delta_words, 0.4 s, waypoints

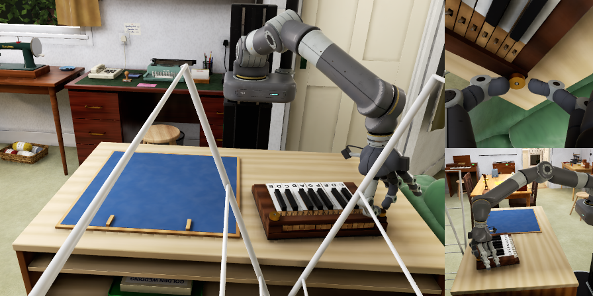R 415 503 752, 16 98 -13, 79 -5 62, 25, tips 0 -25 158, 30 119 162, 0 23 160, -30 124 157. Base. Camera 570, 1 42 91, 100 -3 0

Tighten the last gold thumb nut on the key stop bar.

R left 2 near 1 ccw 29 open 1t500500500i500506495m500500500r500500500 B500500500
